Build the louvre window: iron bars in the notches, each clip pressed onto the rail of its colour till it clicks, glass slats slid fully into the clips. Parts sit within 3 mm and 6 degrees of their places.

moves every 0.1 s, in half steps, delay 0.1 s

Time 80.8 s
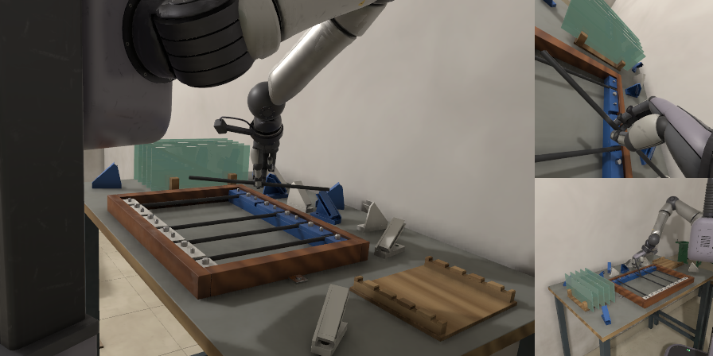C513 R493554486500600500503500600004t512530604i520546606m505547605r492536548e532459423

R405506493500432500500
R414516492499438502500t500506498
R431528493499450502500e485532537
R450540495499466502500e503554528
R471542497502480501500
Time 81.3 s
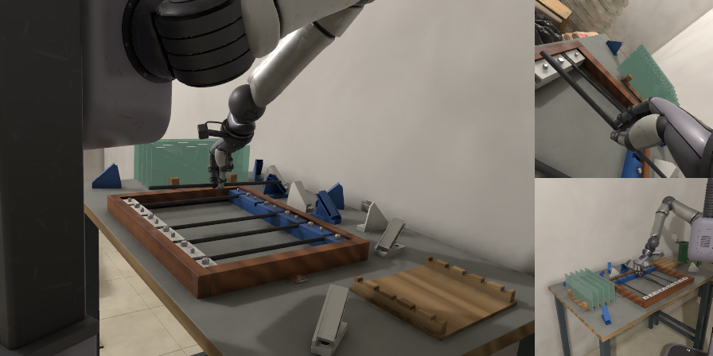C513 R473557484500600500454500589004t512530604i520546606m505547605r492536548e526460432

R488534498
R496522499
R498510499500500500500
hold
hold
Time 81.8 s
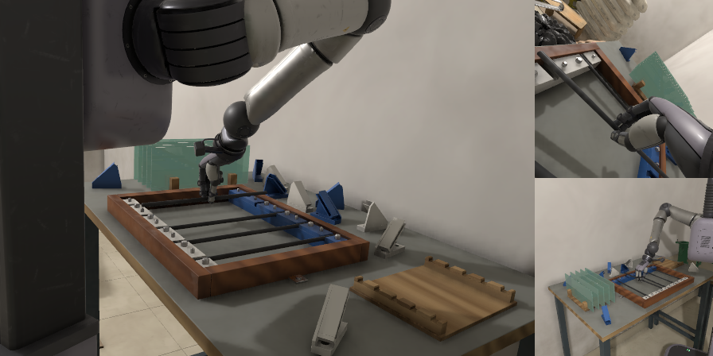C513 R469564484500600500446499584004t512530604i520546606m505547605r492536548e528469434

hold
hold
hold
R497502500501504496500
R499506502503506493500
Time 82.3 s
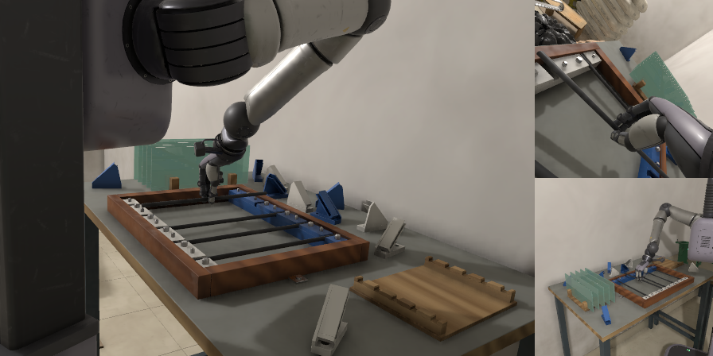C513 R470564484500600500447500585004t512530604i520546606m505547605r492536548e528469434

R497514500506506489500
R497516500508506491500
R495514496
R494510495503502497500
R494508495500500500500
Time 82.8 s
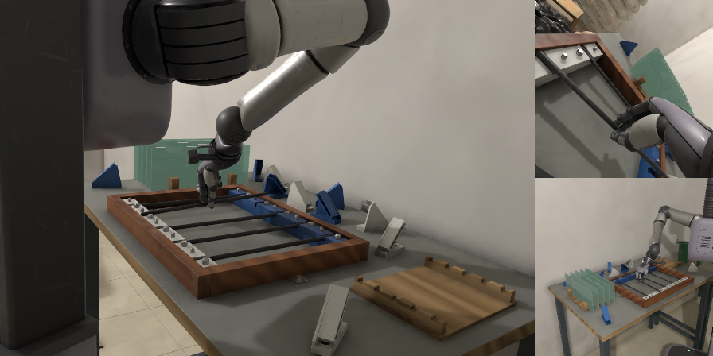C513 R469566484506600504450500587004t512530604i520546606m505547605r492536548e529474435

R494508498497500503500
R496508499496500505500
R497508500495500506500
R498506499
R498504499496500505500
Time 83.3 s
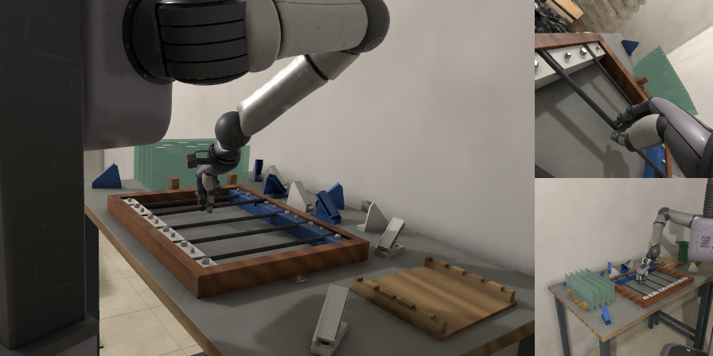C513 R469569484503600502450500587004t512530604i520546606m505547605r492536548e529476436

R498502499
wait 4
Rt501503499i500498499m500498499
Rt500499500i500499500m500499500
Rt500498500i500502500m500502500
Rt500497500i500503500m500503500
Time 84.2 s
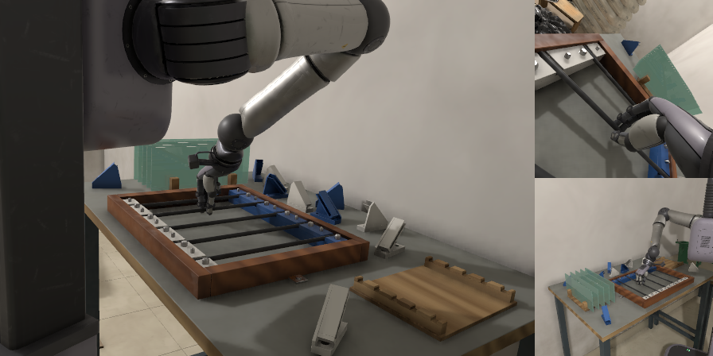C513 R469569484501600500450500587005t511529604i520547606m505548606r492536548e529476436

Rt500496500i500504500m500504500
Rt500492500i500510500m500508500r500499502
Rt501486501i500516500m500514500r500499504
Rt501489500r500499505
Rt501493500r500499505
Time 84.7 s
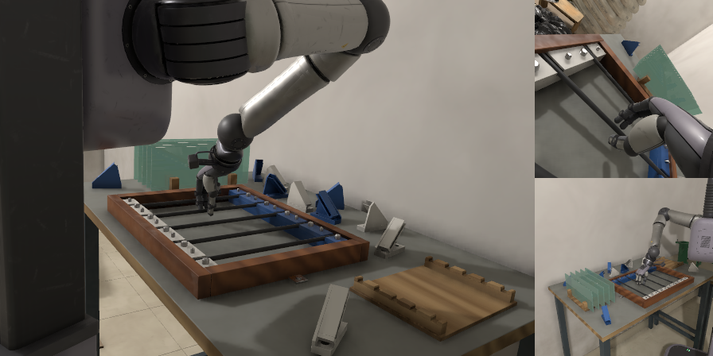C513 R469569484501600500450500587023t511521604i520557606m505557606r492535550e529476436

hold
hold
Rr500500501
R498486499
R498464499
R517446504500508503500
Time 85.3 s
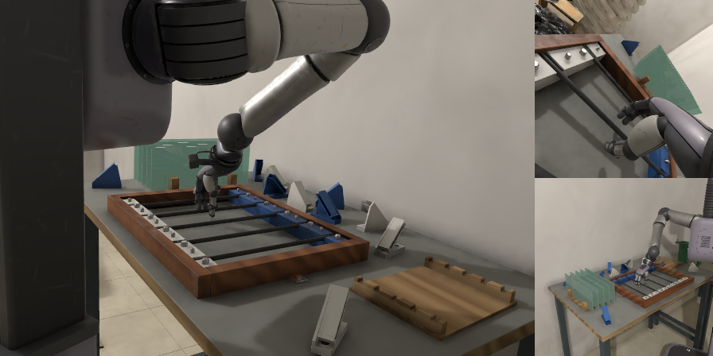C513 R469568484501600500450500587038t512514604i520565606m505564606r492534555e529474435

R548440511501524508500
R585448519502544517500
R610460522502558522500
R626472525503566525500
R632478527503568525500
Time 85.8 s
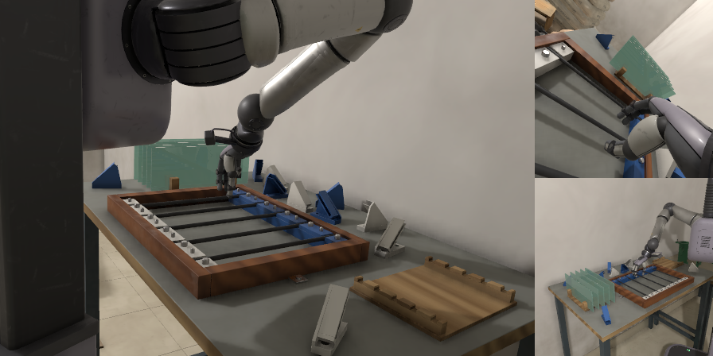C513 R481558486493600502471496596038t512514604i520565606m505564606r492534555e536469424

R632480527502568522500
R632480527502568522500
R630480527502568522500
R630480527504568524500
R624482525502564522500
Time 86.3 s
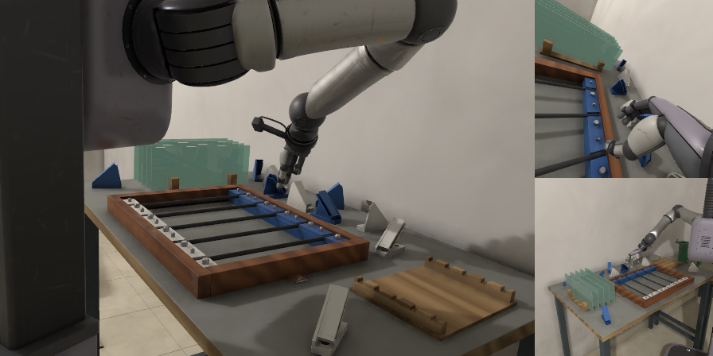C513 R510553492478597512524493597038t512514604i520565606m505564606r492534555e543473407

R610486522502560520500
R593494518502550517500
R574502516502540514500
R552510511502528510500
R528514507501516506500
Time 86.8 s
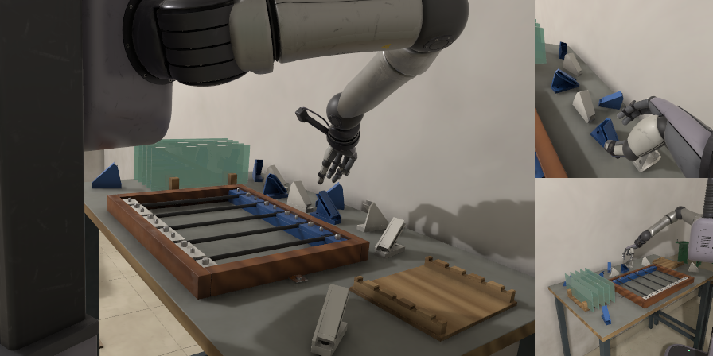C513 R536551498470592526565499576038t512514604i520565606m505564606r492534555e545477403

R512514502
R502506501500502500500
hold
hold
hold
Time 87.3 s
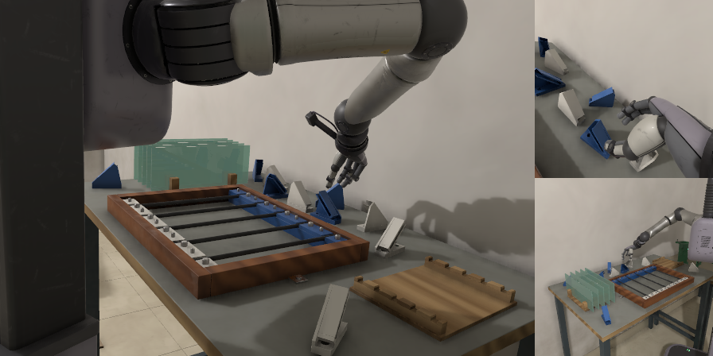C513 R538553498470591527568500573038t512514604i520565606m505564606r492534555e545478403

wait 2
R493514505500502500500
R487530510500504500500
R483542515
R482544516501504498500
R483540515
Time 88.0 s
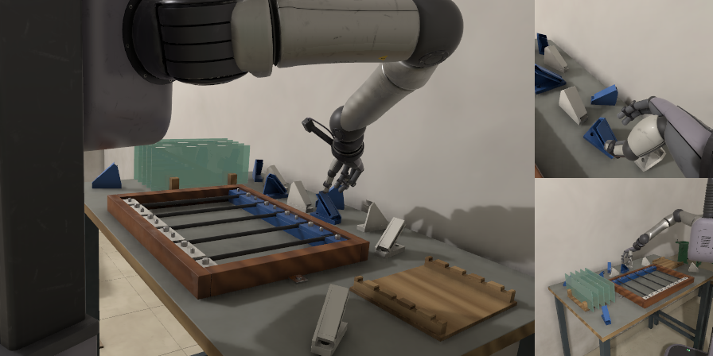C513 R537558500470591528569501572038t512514604i520565606m505564606r492534555e545481406

R486534511
R488524508500502500500
R492516507
R495508503
hold
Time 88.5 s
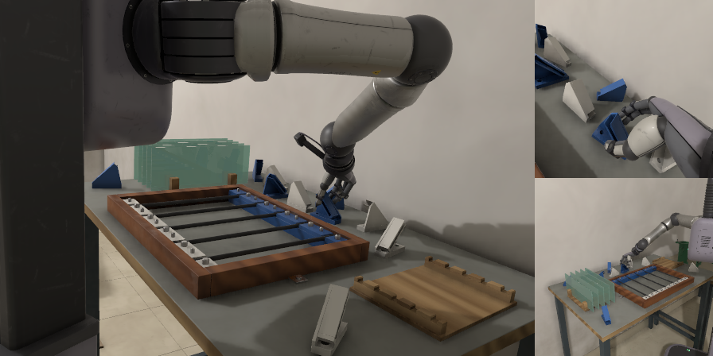C513 R534565502471591529571500571038t512514604i520565606m505564606r492534555e544487410

hold
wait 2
Rt500508500i500491499m500491499
Rt500502500i499498499m500498499
Rt501507499i499496499m500496499r500500499
Rt500504500i500496500m500495500r500500501
